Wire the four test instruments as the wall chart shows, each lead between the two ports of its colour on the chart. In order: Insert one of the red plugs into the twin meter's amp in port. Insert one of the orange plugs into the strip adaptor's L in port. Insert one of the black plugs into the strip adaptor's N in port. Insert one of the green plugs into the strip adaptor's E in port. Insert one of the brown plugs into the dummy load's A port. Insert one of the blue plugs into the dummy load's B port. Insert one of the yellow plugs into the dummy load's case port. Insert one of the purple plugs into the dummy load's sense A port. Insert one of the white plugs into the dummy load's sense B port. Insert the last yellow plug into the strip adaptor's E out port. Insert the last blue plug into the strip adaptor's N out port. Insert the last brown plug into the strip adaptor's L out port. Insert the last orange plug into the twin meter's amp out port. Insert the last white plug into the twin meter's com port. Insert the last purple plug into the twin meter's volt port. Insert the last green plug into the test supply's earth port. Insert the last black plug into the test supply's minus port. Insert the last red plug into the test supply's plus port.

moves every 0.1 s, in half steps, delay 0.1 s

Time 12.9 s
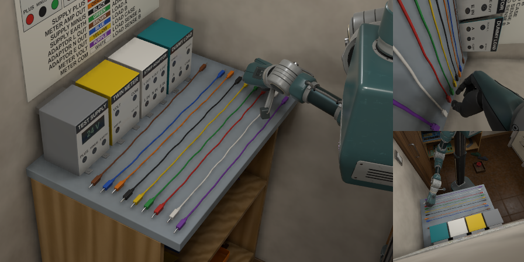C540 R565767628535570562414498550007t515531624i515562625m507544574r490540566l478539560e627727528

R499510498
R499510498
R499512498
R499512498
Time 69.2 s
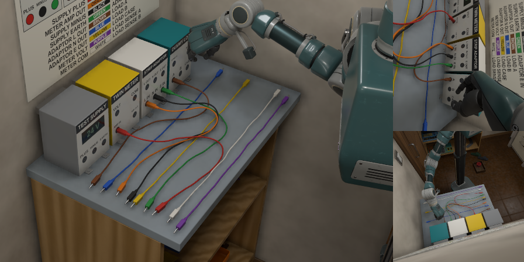C540 R521747631498585553403512477007t516531624i516564625m506542572r490540565l478539558e608713565

R531502539499560507500e475526474
R531510548506560508500m500501501e470526472
R533522557517556508500m500501501
R536536563528552505500
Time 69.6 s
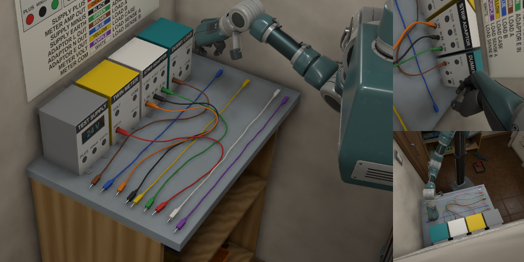C540 R528748641516585551402507520008t516531624i516564625m506543573r490540566l478539559e604718560

R531558554535540499500
R524572537535528495500
R515570517524514495500
R508558503513506499500
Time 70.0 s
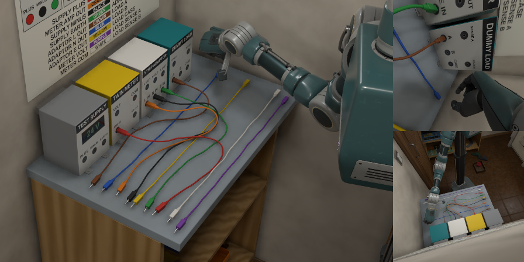C540 R534760652531572562411500545008t516531624i516564625m506544574r490540566l478539559e597724552

R504534500
R504516498502500499500
hold
hold
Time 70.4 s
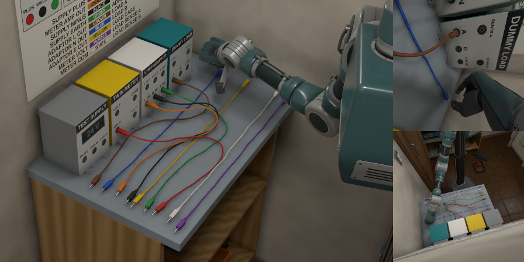C540 R535766652532570564411498547008t516531624i516564625m506544574r490540566l478539559e594725549

hold
R502514499502500499500
R503526503
R501532502
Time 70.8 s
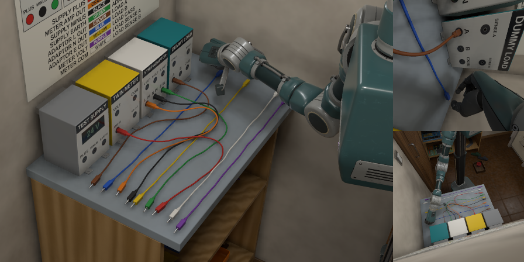C540 R535768652533569564411499546008t516531624i516564625m506544574r490540566l478539559e594726549

R500526500
R500518496
R501508497
hold
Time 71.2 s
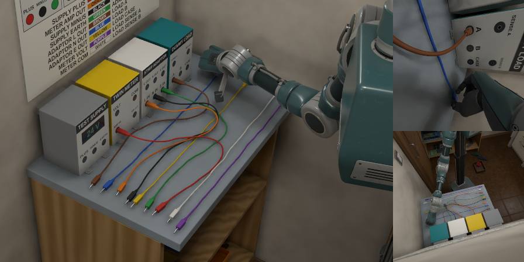C540 R535773653533569564411499546008t515531624i516564625m506544574r490540566l478539559e592726548

hold
Rt500499500
Rt500505500i500496500
hold
Rt501505500i500496500
Rt501505500i501495500
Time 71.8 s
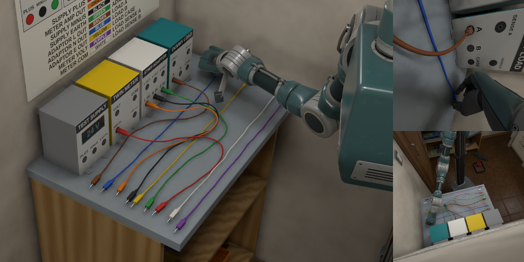C540 R535773653533569564411499546003t514534624i516561625m506544574r490540566l478539559e592726548

Rt501505500
Rt500501500i500498500
R503500497t501506498i501493498m500500499r500500499
Rt502511495i502487495m500500497r500500497l501500497
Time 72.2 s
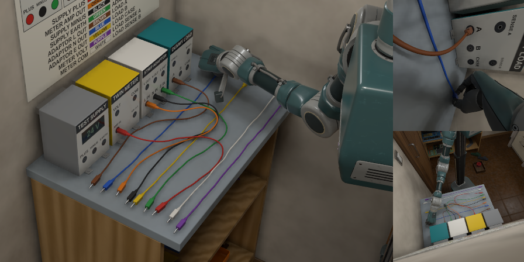C540 R535773653532569564411498546001t514536625i516560626m506544574r490540566l478539559e592726548

Rt502515494i503483493
Ri503484494m500500497r500500497
Rt502515495m500500497r500500497l501501497
Rm500500497r500500497
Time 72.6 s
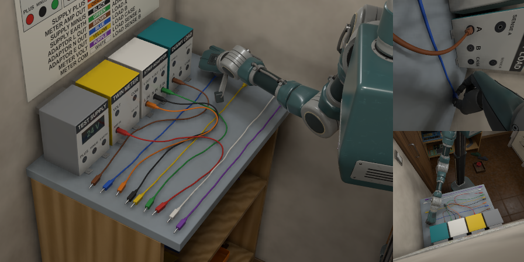C540 R535773653532569564411498546000t515537624i516558625m506544571r490540563l479539556e592726548

Rm500500497r500500497l500501498
Rm500500497r500500497l500500498
hold
R503480497498500501500m500500497r500501498l500501498
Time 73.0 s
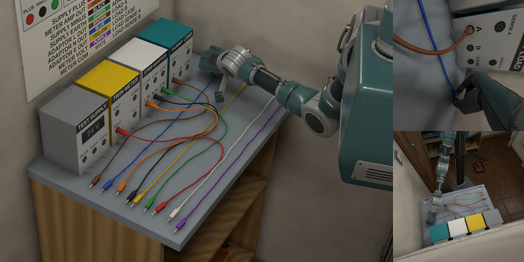C540 R535773653532569564411498546000t515538624i517558625m506544567r491540559l479540553e592726548

R504446494494498501500
R506408489484488503500t501512496i501487495m500500497r499501498e540484530
R509388476469476503500t501511497i501488496m500501498r499501499l500501499e558466550
R504398456463462501500t501513496i501487495
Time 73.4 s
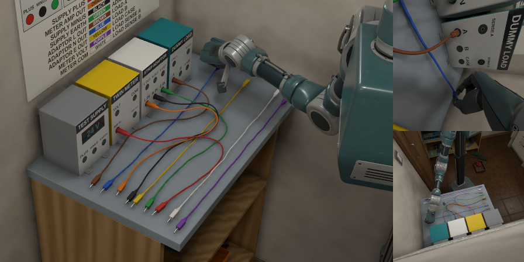C540 R535761651528575560409501542000t515537624i516558625m506544563r490541557l479541552e600723553

R498428437470448496500t502515495i502486495r500502499
R494464430481442493500i502485494
R493484433491440491500i503485494
R495498441500438491500
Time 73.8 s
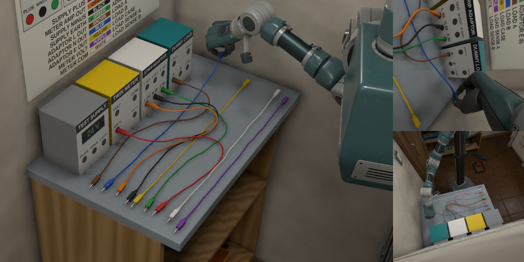C540 R534749639512584553401510507000t515538624i516558625m506545563r490543556l478542551e614715561

R494508448506438495500e540478510
R494516459510438498500e531484505
R493524466513438499500
R491530476515438500500
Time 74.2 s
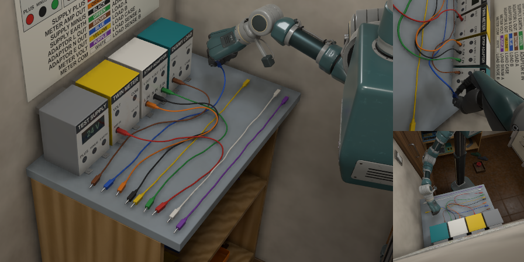C540 R533751630494582557406514469000t515538624i517558625m506545563r490543556l478542551e620712561

R491536484515440504500
R491540491514440507500
R488542497515440509500
R478538506513448509500
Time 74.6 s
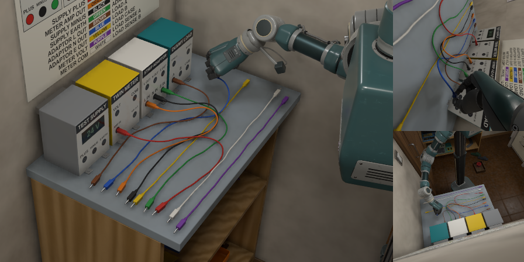C540 R530758627467575557427518434000t515538624i517558625m506545563r490543556l478542551e622709564

R467530515510460507500t503513496i501487496
R457518522506474504500t502508497i500492497
R454508525t502507498i500493498
R463500519502496499500m500500501r500500501
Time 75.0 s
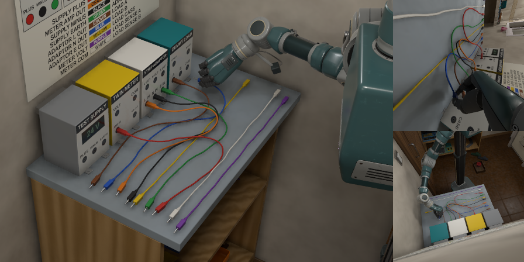C540 R523765630448570549448520417000t515537624i516558625m506545563r490543556l478542551e611710568

R480498509l500500501
Rt501507498
R502498499
Rl501499500
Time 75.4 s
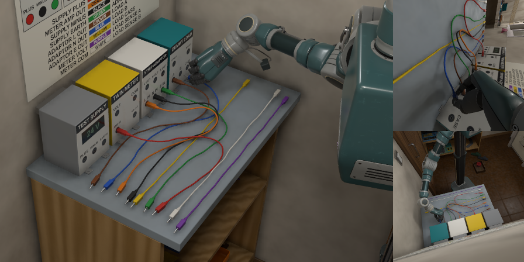C540 R517765633447569549450521416000t515537624i516559626m506545563r490543557l478542552e604709570

hold
hold
R499496498501500502500t501508497i502491497
R497496499499498503500t501509497r500500499
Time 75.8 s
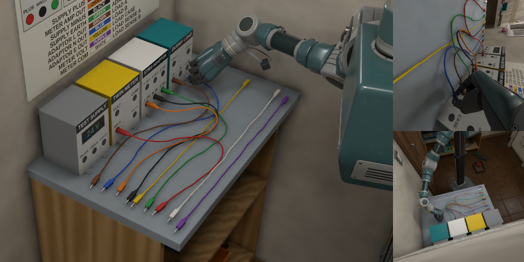C540 R517765633447569549450521416000t515537624i516559626m506545563r490543557l479541552e604709570

R494496501l500501499
R492498502500498500500i501491497m500500499
R492498502
R492498502
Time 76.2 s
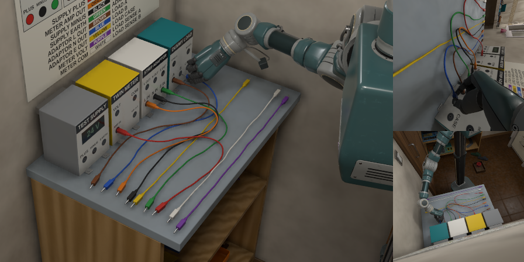C540 R516765634446569548451520415000t515537624i516558625m506545563r490543556l478542551e601708571

R493496503
R491496504
R490498502
Rt500509497
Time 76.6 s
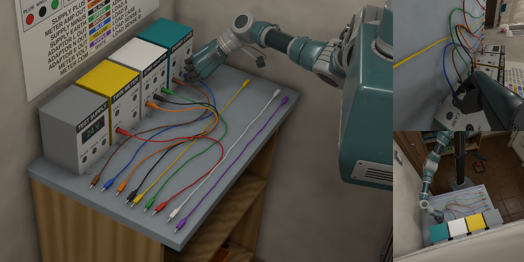C540 R514765635446569548451520415000t516537624i516558625m506545563r490543556l478542551e599708572

R496498500t500511496i502489496
Rt500513495i502487495
Rt500515495i502485494
R497496499t500518494i502482493
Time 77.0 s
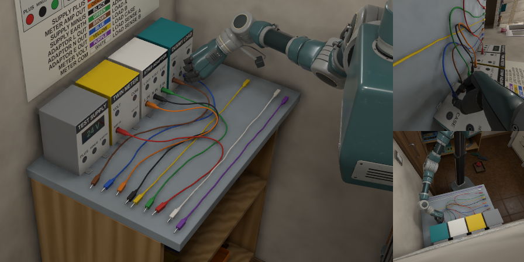C540 R514765635446569548451520415000t516537624i516558625m506545563r490543556l478542551e597707572

R495496503t502527488i505474487
R488494508t503531485i506471485
R484494512
R482494513i506470485
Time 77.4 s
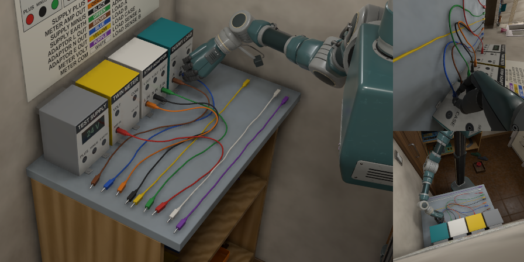C540 R512765636446570548451520415000t516538624i516558625m506545563r490543556l478542551e596707572

R480492514t502529486
R476492515
R478494515
R480492514t502529486
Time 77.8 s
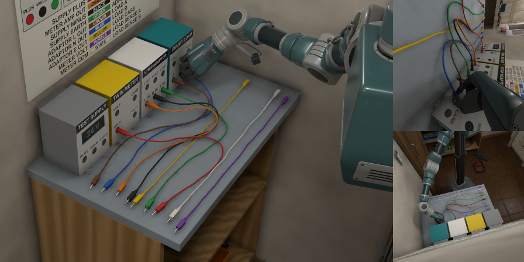C540 R511765637446570547452520415000t517539623i516558625m506545563r490543556l478542551e592706573

R480492514
hold
R482494513
hold
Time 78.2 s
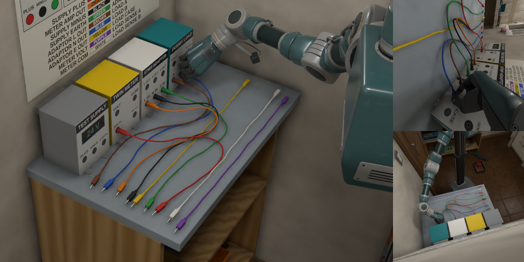C540 R511764638447570547452520415000t519540623i516559626m506545563r490543556l478542551e591705574

hold
R491494504
R503494492t500525488i505471486
R508494488t500512495i502486495
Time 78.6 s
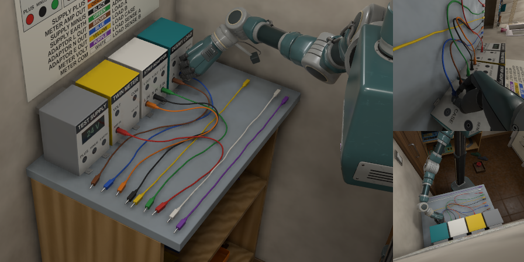C540 R511764638446570547452520415000t519540623i516559626m506545563r490543556l478542551e591705574

R508492488t501500500i500501500
R511470486503506501500t501500500
R519440485504514498500t501500500i500502500
R535426486506532495500t500498499i500503500m500500501
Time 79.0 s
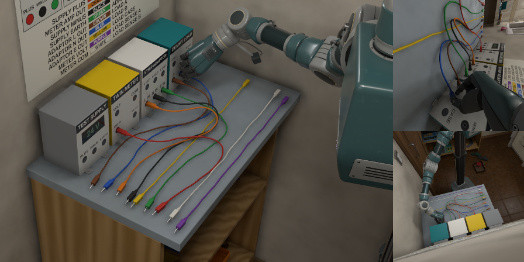C540 R511761636447569550449521417000t520538624i516560626m506545563r490543556l478542551e597707572

R545434493508548494500t497494500i499503500m500500502r500498504l500499501
R551448496508558494500t496493501m500499507r500499504l501498505e574498484
R553462500506562495500m500499504r500500505l500498504e553508476
R556480503503566497500m500499507r500499505l500499506e535522466
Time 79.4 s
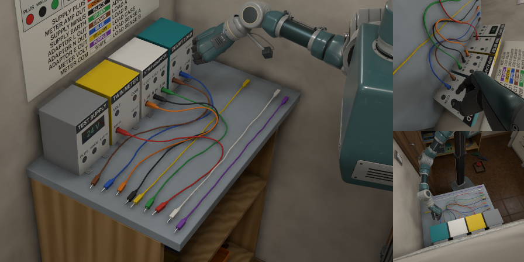C540 R524747636475567569422529444007t517532624i515563626m506544568r490542560l479540555e617706569

R558490506502566499500t499499500m500500505r500499505l500499504e517532459
R559500508500564504500t499499500m500500505r500499503l501499504e502544453
R557508509498564510500r500500502
R557514509498564514500
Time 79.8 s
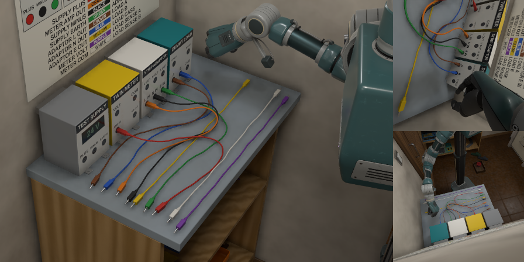C540 R536747638506568573405526484008t516530624i515563626m507544573r490540565l479539559e620714559

R557518509499562518500
R554526508503560521500
R553536506505558524500
R544546504506552523500e445550418
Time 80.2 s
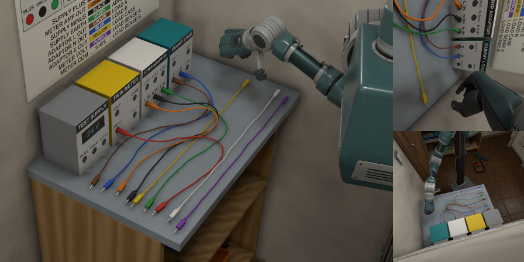C540 R548751640526569567404511527008t515530625i515563626m507544574r490540566l479539560e615725544

R532556503509546520500e434544423
R517560499509534514500
R509558496505518506500
R505544496502506504500
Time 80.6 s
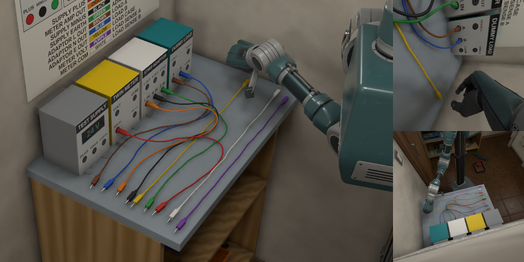C540 R553761641534570563413499549008t515530625i515563626m507544574r490540566l479539560e606731533

R505524497
hold
hold
hold
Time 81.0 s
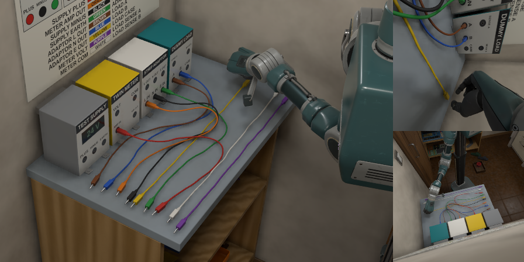C540 R554766641534570563413498550008t515530625i515563626m507544574r490540566l479539560e604732531

R500514500500502500500
R501526502
R501532502499502498500
R500526500
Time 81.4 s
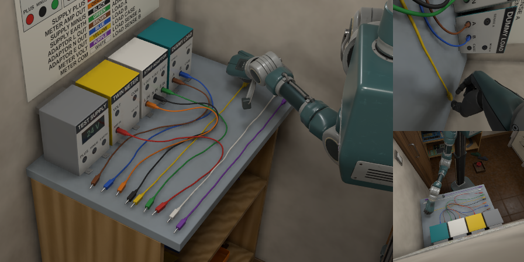C540 R554769641535570562414498551008t515530625i515563626m507544574r490540566l479539560e603732531

R500518496
R500510496
R501502497
hold
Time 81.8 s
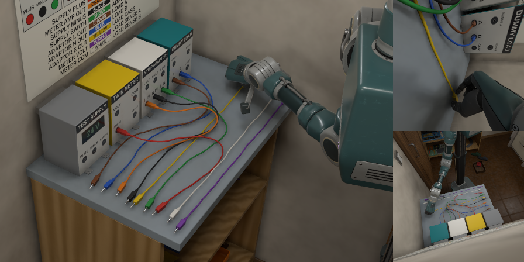C540 R554773641536570562414499551008t515530624i515563626m507544574r490540566l479539560e601732530

Rt500503500i500496500
Rt501505500i501494500
Rt501506500i501493500
Rt501505500i501493500
Rt500505500i501492499
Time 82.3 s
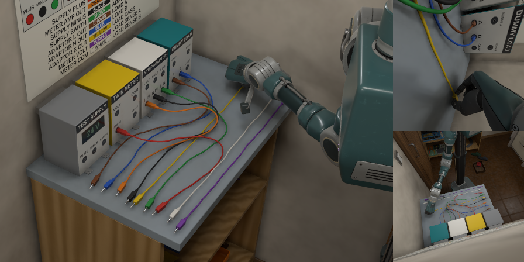C540 R554773641536570562414499551002t515534625i516560626m506544574r490540566l479539560e601732530

Rt500504499i501493498
Rt501510496i502488495m500500498r500500498l500501498
Rt502516494i503483493m500500497r500500497l501500497
Rt502516494i503483493m500500497l501500497
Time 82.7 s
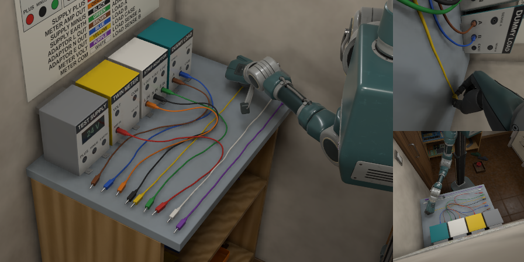C540 R554773641536570562414498551000t515535625i516557626m506544573r490541565l479539559e601732530

Rt502516494i503483493m500500497r500500497l501500497
Rm500500497r500500497
Ri503482493m500500497l500500498
Rm500500497r500500497l500500498
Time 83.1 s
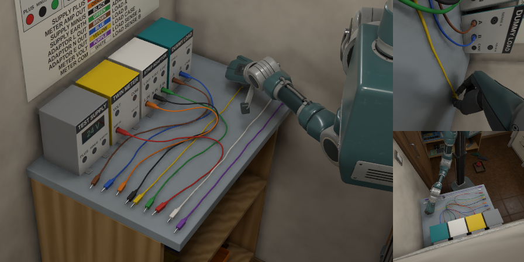C540 R554773641536570562414498551000t515537624i516557626m507544569r491540561l480539555e601732530

R501494497
R501462497496498502500m500500497r499501497l500501498
R500422496490492502500t502513496i503485495m500500497l500501498
R499392494476480505500t501512496i502487495m500500497
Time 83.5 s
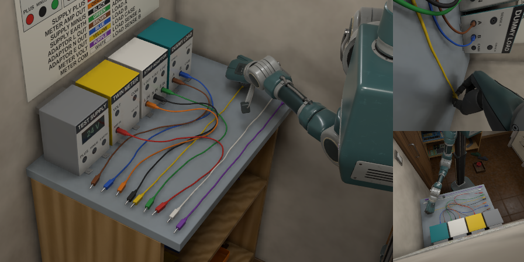C540 R554771641535570562414499551000t515536624i516557626m507544566r490540558l479539553e603732531

R494386487465466505500t502514496i503485495m500501498r500501499l500501499
R475404483465452501500t502515495i503483494e552444595
R454436477474444496500t502516494i503483493r500501499l500501499
R445470477486440493500r500501499
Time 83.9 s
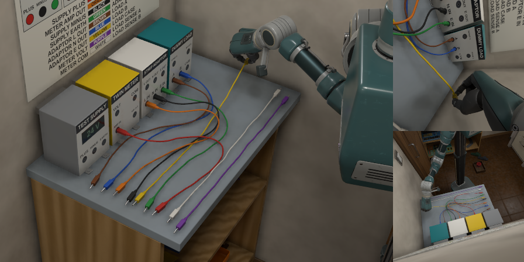C540 R552751639522582552405506530000t515536624i517557626m507545563r490542557l478541551e615724546

R449492480496438491500r500501499
R458510484506436493500
R466518487509436496500e508474532
R475528489513436499500e504480522
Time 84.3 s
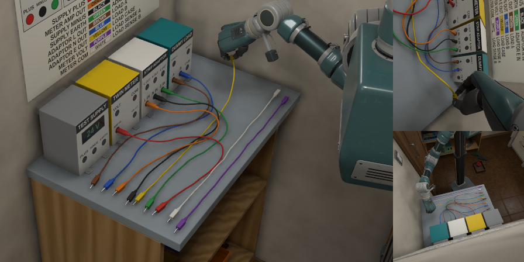C540 R540748635504584554402513487000t515536624i517556626m507545563r490543556l478541551e619716558

R480532494513438500500e500484520
R488538497514438502500e496486520
R491538500516438506500e486490517
R492540502517438508500e475494518
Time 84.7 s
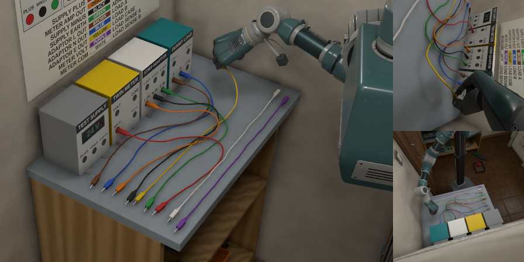C540 R535756634475578558420517443000t515536624i517556626m507545563r490543556l478541551e619712562

R488540503515442509500
R477536513512452508500t504514496i502486495
R464528521509464505500t503509498i501491497
R454514525503480503500t502508498i500492497
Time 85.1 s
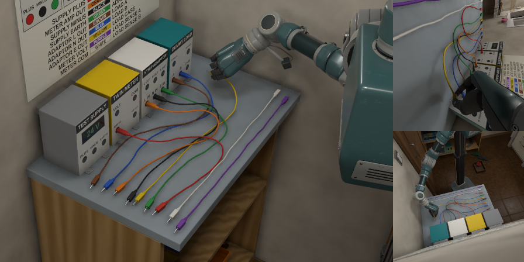C540 R531764636451570551445520419000t515536624i517556626m507545563r490543556l478541551e608710568

R456504525501492502500t502510497i501490497
R472496515t502512496i502488496
R488496503t501508497i501492497
Rt501508498i501491497m500500501r500500501l500500501
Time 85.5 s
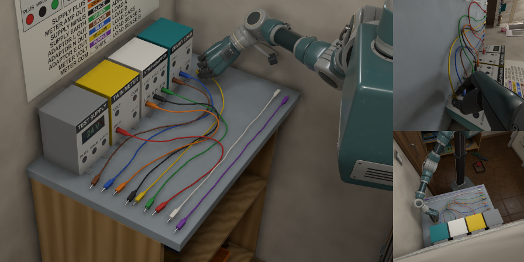C540 R523765641447570548450520416000t516536624i516557626m507545563r490543556l478541551e600708571

hold
hold
R501498497
Rt501509497i502490497
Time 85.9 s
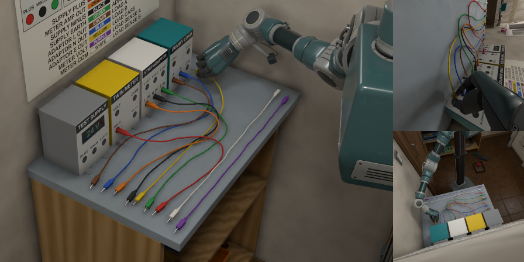C540 R523765641447570548450520416000t516536625i516557626m507545564r490543557l478541552e599708571

R499498498502494499500t501510497i502489497
R496496500502488499500m500500499r500500499
R492496502500490500500i501489496l501500499
R492496502t500510497
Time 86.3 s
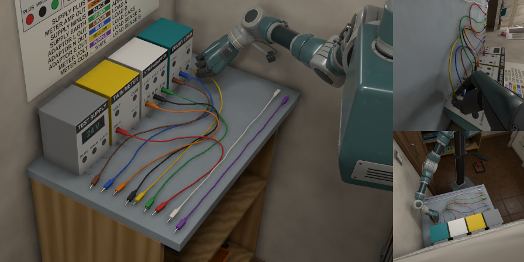C540 R521765642445569546455521413000t516536624i516557626m507545563r490542556l478541551e596706573

R492498502r499501499
R492496502
R492496502
R492496502
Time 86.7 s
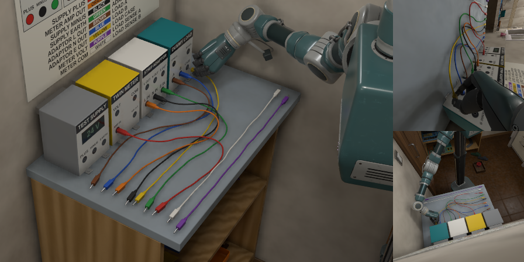C540 R520765643444570545455521413000t516536624i516557626m507545563r490543556l478541551e593705574

R492498502
R492498502t500511496i502487496
Rt500514495i503485495
Rt500515495i503483494
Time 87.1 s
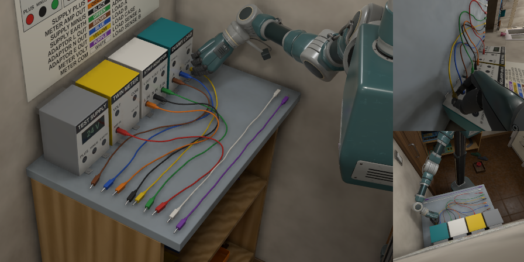C540 R519765643445570545455521413000t517536624i516557626m507545563r490543556l478541551e591704575

Rt499517494i503481492
Rt500520492i503478490
R493496503t501530486i506469484
R488494508t502531485i506468483
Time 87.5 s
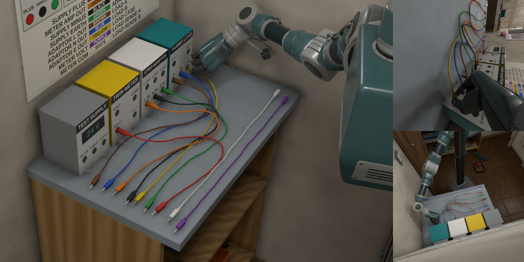C540 R519765643445570545455521413000t517537624i517556626m507545563r490543556l478541551e591704575

R483494510i505468482
R481494511
R477492513
R475492514
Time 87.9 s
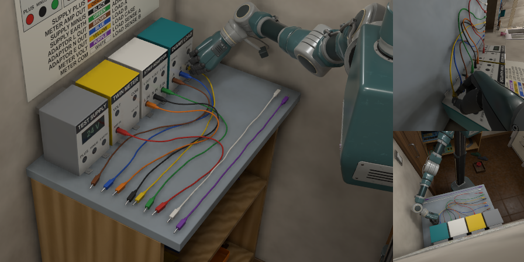C540 R516765645445570545455521413000t517538624i516557626m507545563r490543556l478541551e585701577

R479494512
R479494512
hold
R480494509
